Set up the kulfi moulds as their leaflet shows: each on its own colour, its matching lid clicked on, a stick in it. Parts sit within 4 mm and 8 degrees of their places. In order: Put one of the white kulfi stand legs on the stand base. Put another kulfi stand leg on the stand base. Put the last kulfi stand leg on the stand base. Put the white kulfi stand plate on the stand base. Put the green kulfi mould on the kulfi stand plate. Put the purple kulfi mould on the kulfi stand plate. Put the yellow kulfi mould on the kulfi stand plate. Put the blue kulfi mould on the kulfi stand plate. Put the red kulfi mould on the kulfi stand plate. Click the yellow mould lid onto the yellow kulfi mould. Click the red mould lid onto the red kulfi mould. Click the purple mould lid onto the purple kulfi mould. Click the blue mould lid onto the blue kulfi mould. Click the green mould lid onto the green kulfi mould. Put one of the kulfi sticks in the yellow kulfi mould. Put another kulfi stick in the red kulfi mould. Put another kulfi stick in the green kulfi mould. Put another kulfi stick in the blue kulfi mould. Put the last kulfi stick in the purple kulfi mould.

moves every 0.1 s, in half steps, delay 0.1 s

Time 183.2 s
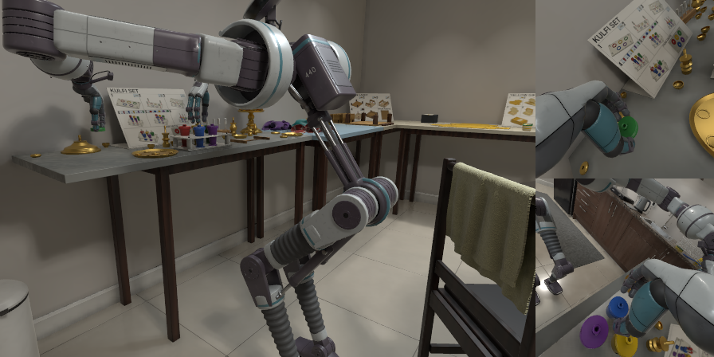C514 R428523621500600497468498405059t522518653i534597655m509598654e535451688 L340528582499600502535502407046t521476653i534409654m509409654e375466445

R510494599500538500500e572502508 L592492566500478500500e488476544
R510498594500538500500e568502505 L592490564500476500500e486476552
R508496588500538500500e562504502 L592492564500476500500e483476564
R507498584502538499500e558520505 L591494562500476500500e483474571
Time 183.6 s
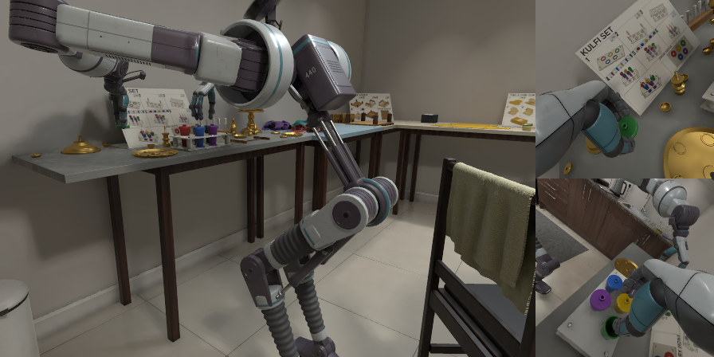C514 R429522640500600497444497417058t522519653i534597655m509597654e549452689 L359527595499600502551502414046t521476653i534409654m509409654e372461455

R508498581502540499500e555522504 L590494563500476500500e485474582
R509500578502540499500e552514502 L591492565499474498500e487472593
R507498577501538502500e547502498 L592490564499476498500e490472600
R507496572501538502500e544504497 L591490562500476500500e494470607
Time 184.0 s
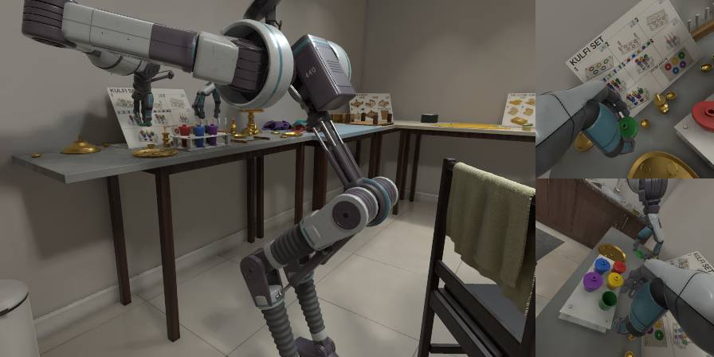C514 R431522657500600497423498436058t522519653i534597655m509597654e560455689 L378525608499600502565502424046t521476653i534409654m509409654e369455474

R506498570502538499500e540518500 L591494562500476500500e498470614
R507500569502538499500 L591492562500476500500e506470621
R507500572503540501500 L591492565498478501500e511472625
R506496570503540501500e532514498 L592492564498478501500e517474628
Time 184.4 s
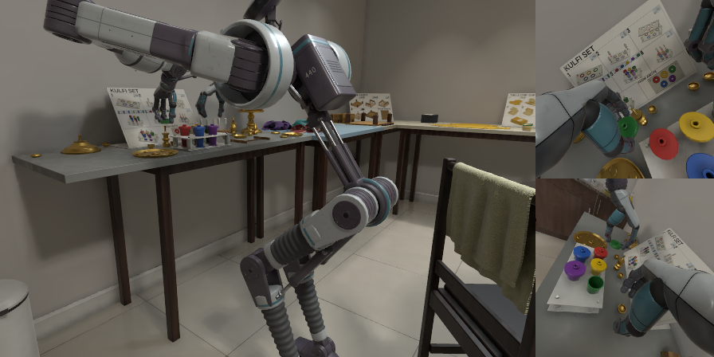C514 R432521671500600497408499460058t522519653i534597655m509597654e567457689 L397523620499600502577502437046t521476653i534409654m509409654e370449498

R508498567502538499500e529522500 L591494562500480500500e525476625
R506500568502538499500e525514498 L591492562500480500500e532478625
R507498569503538501500e521498496 L591492565500482500500e539480625
R506498568503538501500e519502497 L591492562498484501500e547484625
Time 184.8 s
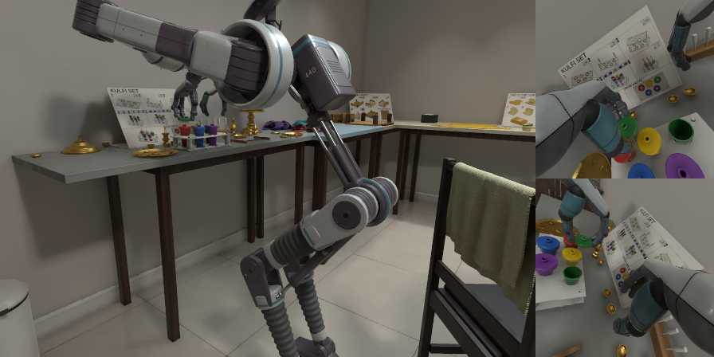C514 R433521686500600498401500487058t522519653i534597655m509597654e572460689 L416522633499600502586502449046t521476653i534409654m509409654e376445523

R506498568503538501500e516514499 L587492560498484501500e550484616
R506500570503540501500 L575494551500488500500e547492596
R507498572502540499500 L555496540500492500500e536496569
R507496572502538499500 L530498521e520500537
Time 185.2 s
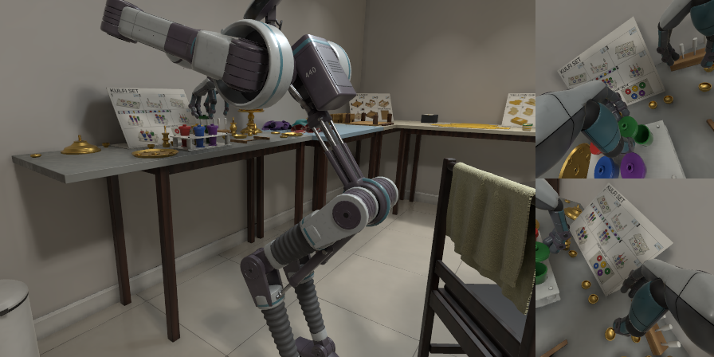C514 R435521701500600498401500515058t522519653i534597655m509597654e574461688 L432521644498600501590502457046t521476653i534409654m509409654e385443543

R505496573503538501500 Le507496510
R505498573503538501500
R506498578502538499500
R507500584502538499500
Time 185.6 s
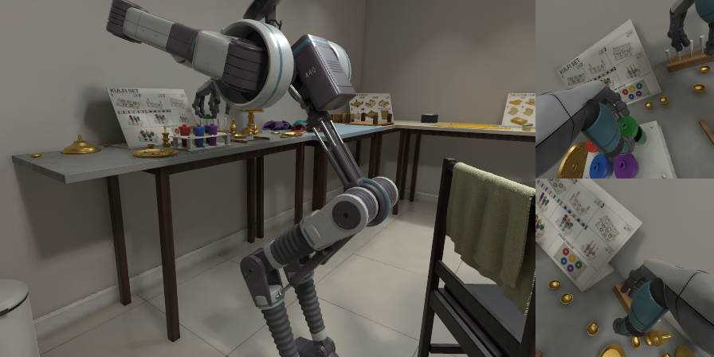C514 R436520716499600498409500542058t522519653i534597655m509597654e574460688 L433521644499600501590502457046t521476653i534409654m509409654e386442545

R508500588503540498500
R507498594503540498500e475488502
R508498595503538498500e472484502 L500500500500498500500
R507498587502530499500
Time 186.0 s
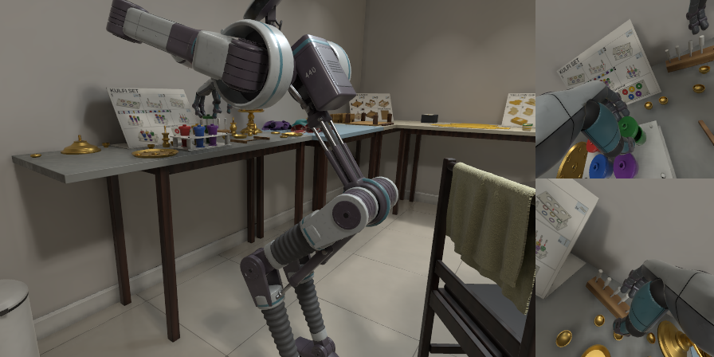C514 R438519736500600499424501565058t522519653i534597655m509597654e569459689 L433521644499600501590502457046t521476653i534409654m509409654e386442545

R506498570503522501500
R502500539503512501500
hold
R500500500
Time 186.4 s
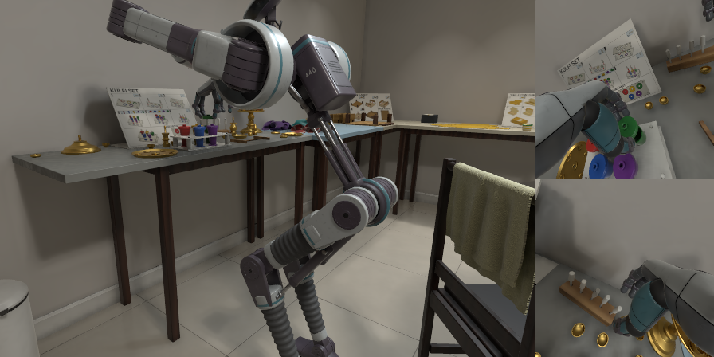C514 R439519745499600499432500573058t522519653i534597655m509597654e566459689 L433521645499600501591502458046t521476653i534409654m509409654e386442545

R501500497502500499500
hold
Rt499497501i498504501m500495498
Rt499487502i495515502m498475485
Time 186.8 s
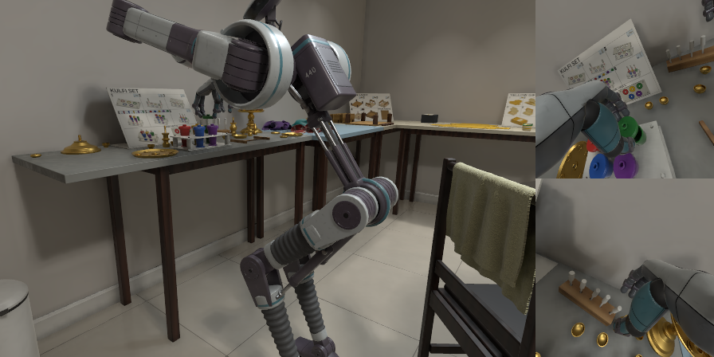C514 R439519745500600500432500573059t522518653i534598655m509596654e566459689 L433521645499600501591502458046t521476653i534409654m509409654e386442545

Rt500476500i493521501m499460461
Rt501474498i491525497m500466450
Rt501479497i493518496m502481459
Ri494511497m501498479
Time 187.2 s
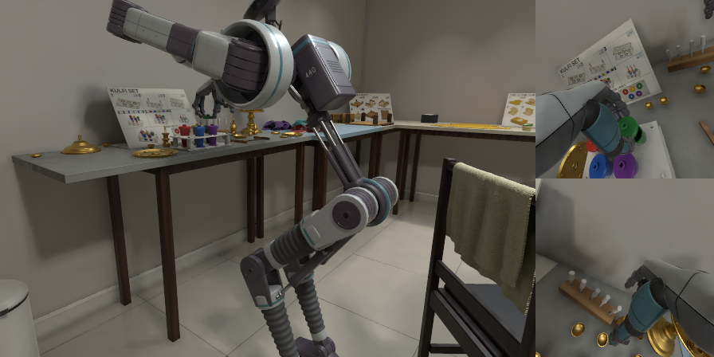C514 R439519745500600500432500573079t522491653i524625654m508555604e566459689 L433521644499600501591502458046t521476653i534409654m509409654e386442545

Rm500499490
Ri499501500m500500494
hold
R501500502t499506502i500498501 L500502500
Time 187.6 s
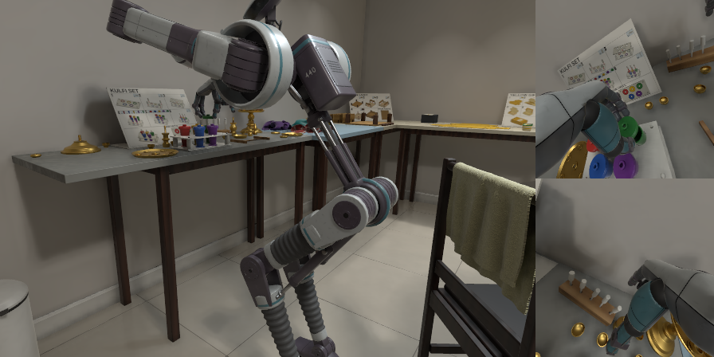C514 R439519745500600500432500573086t522486652i522629653m508555593e566459689 L433521645499600501591502458046t521476653i534409654m509409654e386442545

R505498511500492500500t500510501i500495501 L500516500
R510498522500484500500t500513501i500493501 L500532500
R513500527500480500500t500512500i500491501 L500536500
R511500524500482500500t500511500i500490501 L500528500
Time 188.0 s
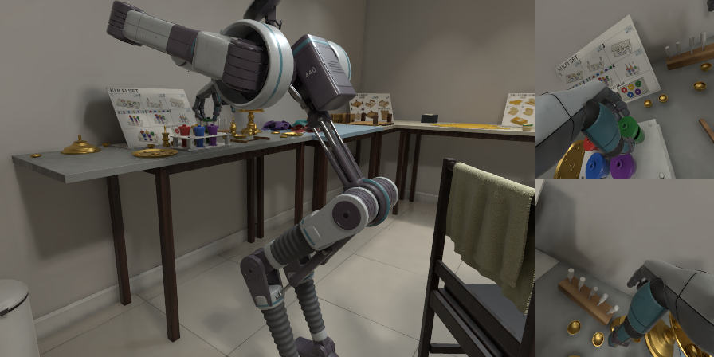C514 R440519748500600500425500566068t522499653i522621654m508554593e567460689 L433526645499600501591502458046t521476653i534409654m509409654e385445546

R507500514t500511500i500490500 L500522500
Rt500511500i500489500 L500518500
Rt500511500i500489500 L500516500
Rt500512500i500489500 L500516500e499504503
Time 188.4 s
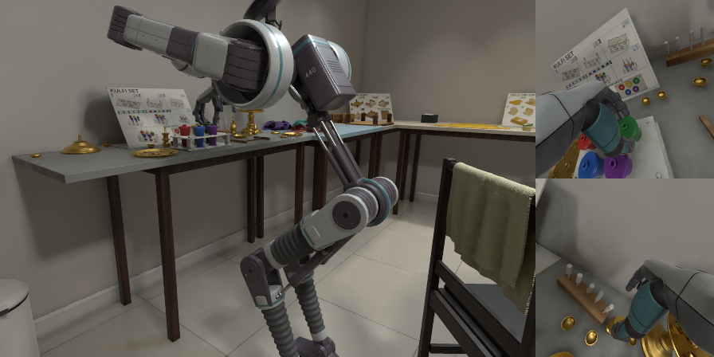C514 R441519750500600500422500563049t522512653i522608655m508554593e567461690 L433530645499600501591502458046t521476653i534409654m509409654e385448547

Rt500510500i500489500 Le502500503
Rt500509500i500489500
R500500500t500508500i500489500
Rt500508500i501489500
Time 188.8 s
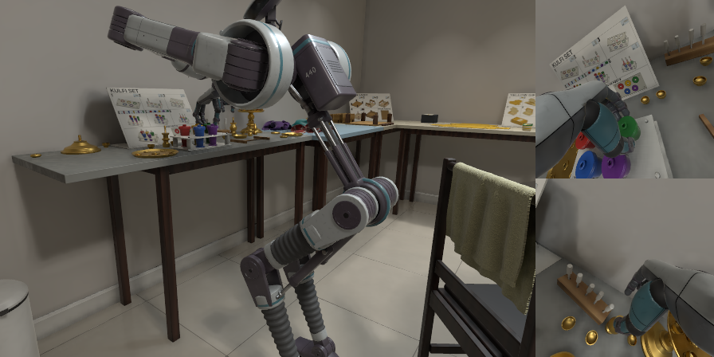C514 R441519750500600500422500563030t522523653i522594655m508554593e568461690 L433531645499600502591502458046t521476653i534409654m509409654e385448547

Rt500509500i501489500
Rt500499500i500499500 L500504500
Rt500503499i500495499m500500497
Rt499500500i500498500m500500501
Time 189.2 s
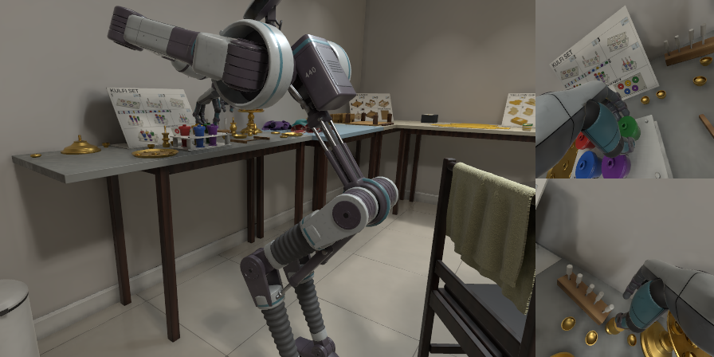C514 R441519750500600500422500563022t522528653i522587655m509554592e568461690 L433531645499600502591502458046t521476653i534409654m509409654e385448547

Rt500504500i501496500m500500501
Rt500503500
Rt500501500i500499500
Rt500504499i500496499m500500497 Lt500493499i499504499m500504499
Rt500502500i500499500m500500499 Lt501484498i498509499m500508498
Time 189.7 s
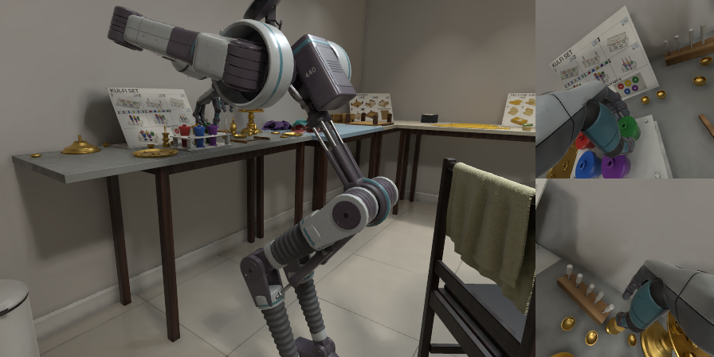C514 R441519750500600500422500563016t521532653i523583654m509554593e568461690 L433531645499600502591502458046t521475653i534409654m509410654e385448547

Rt500502500i500498500m500500499 Lt502474494i498514497m500512496
Rt500502500i500498500m500500497 L499504498t503472493i498514497m500513496
Rt500499500i500501500m500500501 L499506498t503471493i498515497m500513496
Rt500499500 Lm500513496
Rt500499500 L500508500
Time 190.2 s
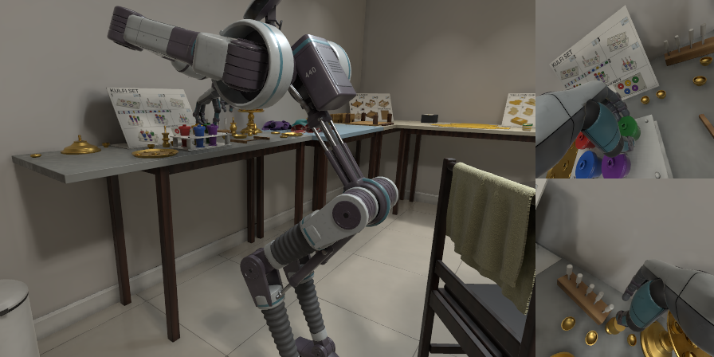C514 R441519750500600500422500563014t522534653i523582654m509554592e568461690 L433531645499600502591502458043t521474653i533410654m509411653e385448547

L498512501
L498516501
R498502501 L499520498
L499524498
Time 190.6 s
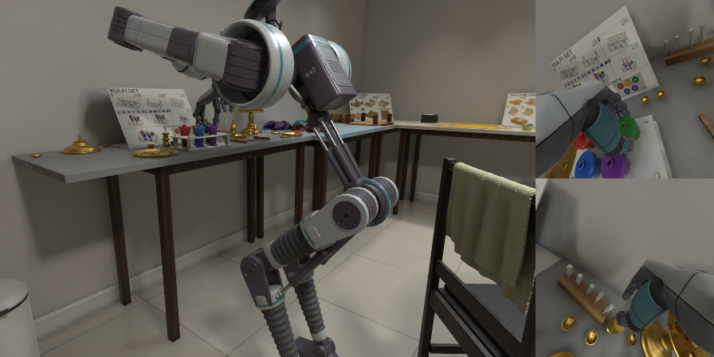C514 R441519750500600500422500563015t522534653i523583654m509554593e567461690 L433531645499600502591502458043t521474653i533410654m509411653e385449547

L499524498
L497524499
hold
L497522499
L499512498
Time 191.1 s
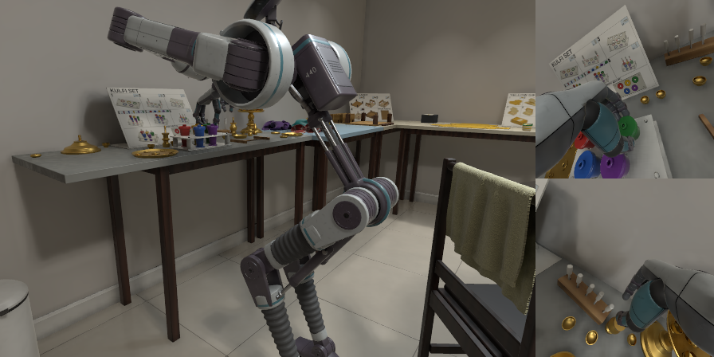C514 R441519750500600500422500563014t522534653i523583654m509554593e567461690 L433531645499600502591502458043t521474653i533410654m509411653e385449547

L499504498
L498504501
L498504501
hold
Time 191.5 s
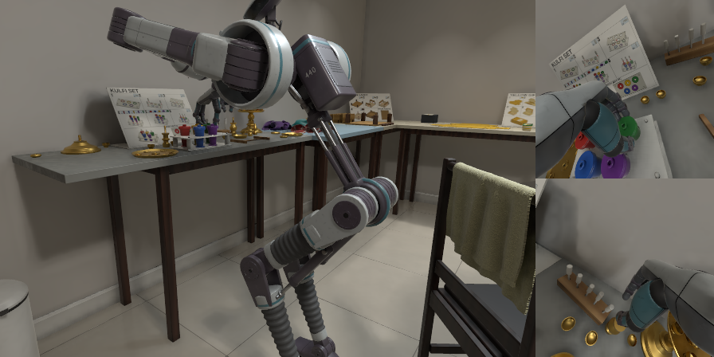C514 R441519750500600500422500563015t522534653i523583654m509554593e567461690 L433531645499600502591502458043t521474653i533410654m509411653e385449547

hold
R491520497 L500502500t502479496i499510498m500509498
R484542494e485502503 L500500500t500494499i500503499m500503499
R484556494500498500500 Lt500501500i500499500m500499500e503492501
R489554498t500501500
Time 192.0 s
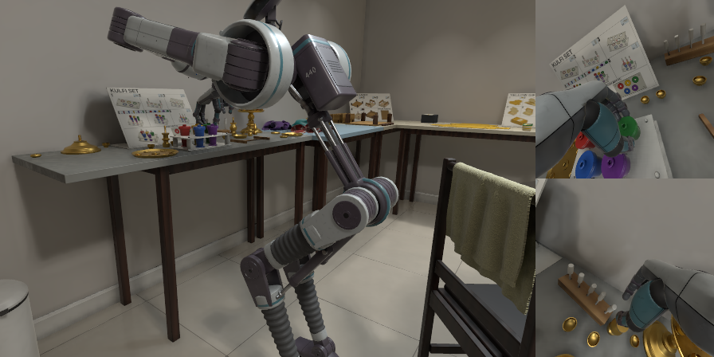C514 R439524749500600500422500563015t522534653i523583654m509554593e565461690 L433531645499600501591502458044t521475653i534410654m509411654e385448547

R497544499t500504500i500497500 Lt500501500i500499500m500499500
R500534500 Li500499500m500499500
R500518500i500497500 Lt500503500i500497500m500497500
Rt500503500i500496500 L499496498t500505500i499494500m500494500
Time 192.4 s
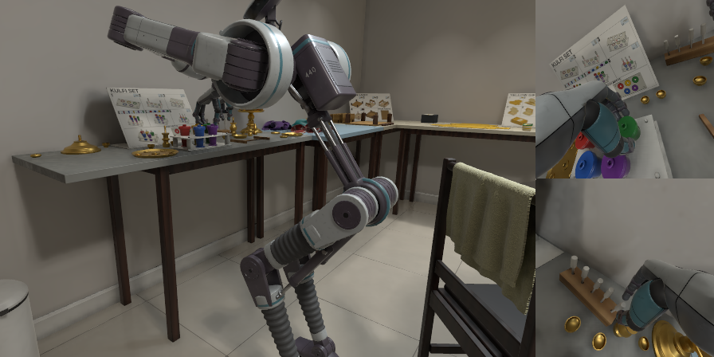C514 R438532749500600500422500563010t522537653i523580655m509554593e564464691 L433531645499600501591502458048t521477653i534408654m508409654e385448547

L499476498i500495500m500493500
Rt500503500i500496500 L497454495500502500500i500497500m500497501
Rt499503500i500496500 L487452470500508500500t500501500
Ri500496500 L475468440499516498500e469476420
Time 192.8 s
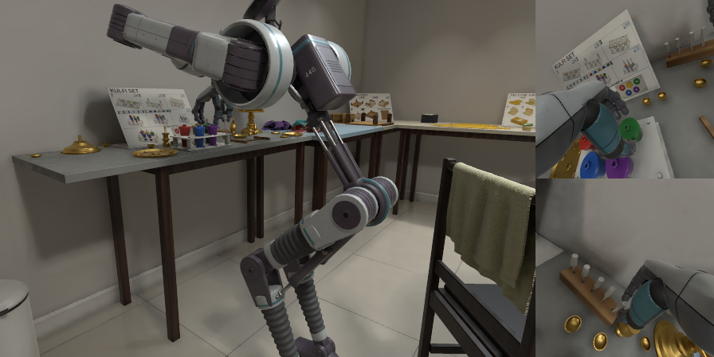C514 R438533749500600500422500563005t522540653i524576655m509554593e565464691 L432525644498600502590502457058t521481653i534403654m509403654e384445543

Rt500503500i501496500 L461484416499524498500
Rt500503500i500496500 L454490406499530498500t500499500
Rt500503500i500498500 L454496401499534498500e453510356
Rt500502499i500497499 L457496402499536498500e463510350
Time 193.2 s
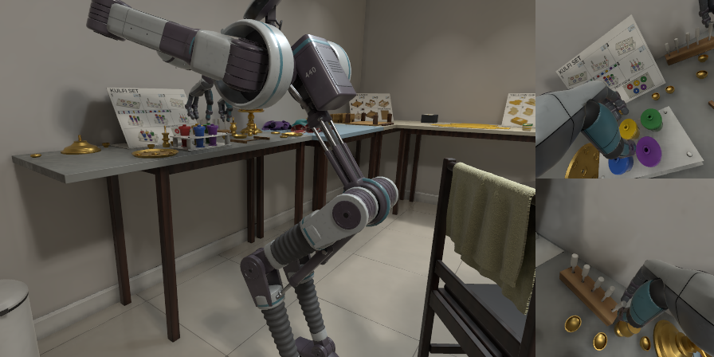C514 R438533749500600500422500563001t521542653i524573655m509554593e565464691 L424521626499600501581502441058t521481653i534403654m509403655e374444517

Rt501506498i501494498m500500497 L459496405499536498500e472518348
Rt501509497i501490496m500499496 L461494408499536498500e480524346
L459494409499536498500e490526344
Rt501510497i501490497m500500496 L458496411499536498500e500532344
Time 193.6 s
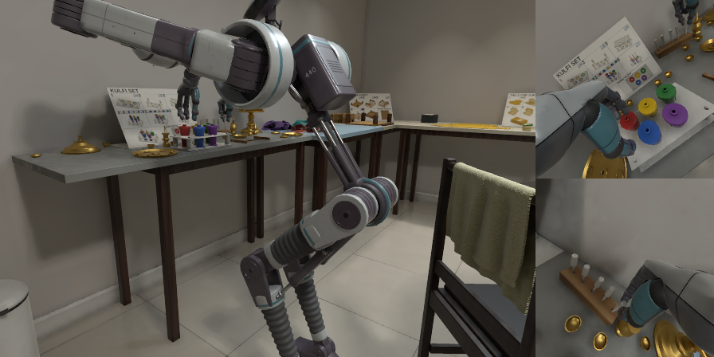C514 R438533749500600500422500563000t521543653i524571654m509554590e565464691 L416520607499600501563502422057t521481653i534403654m509403655e370448485

Rm500500496 L457496406499536498500e510538338
Rm500500496 L456496404499536498500e522538337
Ri502490497m500500496 L455494403499534498500
Rm500500496 L457494406499530498500
